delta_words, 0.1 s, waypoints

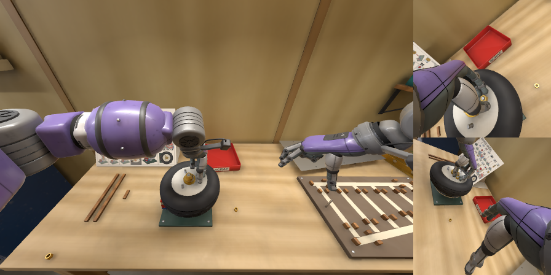R 266 289 252, 0 100 0, -71 0 71, 96, tips 15 -12 123, 23 106 124, 6 106 125, -10 40 66. L -20 364 304, -1 97 -25, -6 -26 -97, 16, tips 15 -31 124, 23 -60 125, 6 -63 125, -10 -40 66. Base. Head 0 34. Camera 1359, 0 56 83, 100 0 0

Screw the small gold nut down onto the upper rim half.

R left 1 ccw 1t500500500i500500500m501500500r500500500 L down 2 near 1 tipaway 0 open 1t500498500i501499501m500501501r500500500 B500500500 E498500
